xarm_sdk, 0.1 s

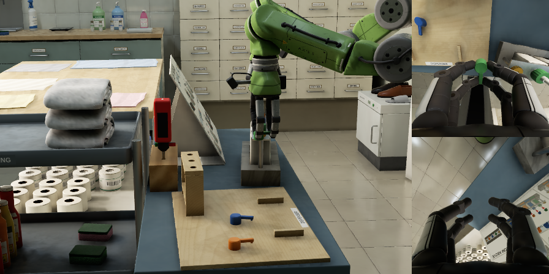R 433 -436 170, 0 0 -100, 63 78 0, 30, tips 19 -23 146, 18 23 147, -18 23 147, -18 -23 147. L 430 67 160, -1 1 -100, 18 -98 -1, 16, tips 18 17 146, 18 -16 146, -18 -8 146, -18 10 146. Base. Camera 433 1471 519, 9 -96 -26, -100 -9 -1
right.set_servo_cartesian([433.2, -436.4, 169.6, -179.8, -0.1, 141.1])
right.set_gripper_position(201)
right.move_thumb(18.8, -23.0, 146.4)
right.move_index(18.4, 22.8, 147.0)
right.move_middle(-18.4, 23.1, 146.7)
right.move_ring(-18.4, -23.0, 146.9)
left.set_servo_cartesian([430.0, 67.2, 159.9, -179.6, 0.4, 10.5])
left.set_gripper_position(111)
left.move_thumb(18.3, 16.9, 145.7)
left.move_index(18.4, -15.6, 146.0)
left.move_middle(-18.4, -8.0, 146.0)
left.move_ring(-18.4, 9.6, 145.9)
base.move(0.0, 0.0, 0.0)

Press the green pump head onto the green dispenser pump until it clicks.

right.set_servo_cartesian([433.1, -436.2, 169.7, -179.9, -0.1, 141.1])
right.set_gripper_position(202)
right.move_thumb(18.8, -23.1, 146.4)
right.move_index(18.4, 22.9, 146.9)
right.move_middle(-18.4, 23.3, 146.6)
right.move_ring(-18.4, -23.1, 146.9)
left.set_servo_cartesian([422.2, 11.2, 184.4, -179.7, 1.1, 7.0])
left.set_gripper_position(12)
left.move_thumb(18.3, -5.1, 134.7)
left.move_index(18.4, 16.7, 128.7)
left.move_middle(-18.4, 22.0, 127.0)
left.move_ring(-18.4, -22.1, 126.2)
